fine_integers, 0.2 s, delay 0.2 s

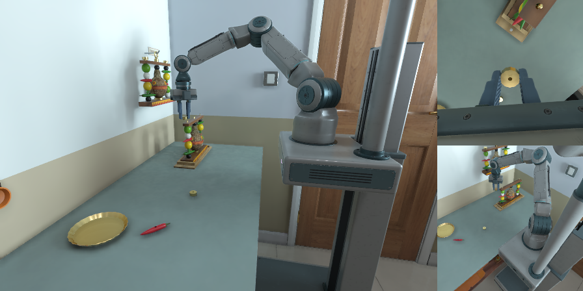R 595 -121 267, 0 0 -100, -75 -66 0, 25. Base. Camera 229 862 434, 20 -94 -28, -98 -21 1
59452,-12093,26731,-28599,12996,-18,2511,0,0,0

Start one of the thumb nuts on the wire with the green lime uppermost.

60573,-20518,25992,-29146,11813,8,1517,7,-1,0
